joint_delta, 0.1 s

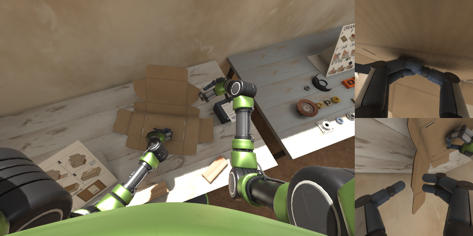R joints 4 6 99 24 -61 -139, 594 -111 179, 17 74 -65, -89 40 23, 31, tips 0 -25 130, 12 23 130, -12 23 131. L joints -32 -17 93 -50 -54 -36, 455 70 5, 62 -38 -69, 35 92 -18, 0, tips 0 3 127, 12 3 118, -12 -2 129. Torso joints 737. Base. Camera 91 0 902, 44 1 -90, 2 -100 0

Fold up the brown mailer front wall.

R514472566463482548517t500492500i500509500m500510500 L504504475487517520500t500501500i500493512m500498500 T499 B500500500
